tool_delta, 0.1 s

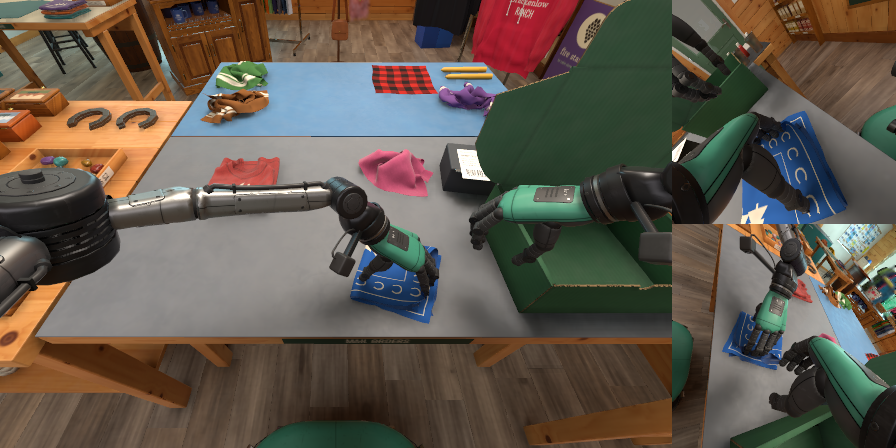R 260 368 259, 0 100 0, -82 0 57, 44, tips 15 17 124, 21 76 125, 4 76 125, -12 77 122, -28 79 110. L 118 485 263, 4 100 -1, -97 4 23, 96, tips 16 18 121, 21 -100 126, 4 -97 126, -12 -98 122, -27 -95 107. Base. Head 0 43. Camera 500, 0 76 65, 100 0 0

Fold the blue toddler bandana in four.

R500500500500500500499t500500499i500500500m500500500r500500500l500500500 L500496501499500500500t500508496i500497499m500487498r500492500l499494497 B500500500
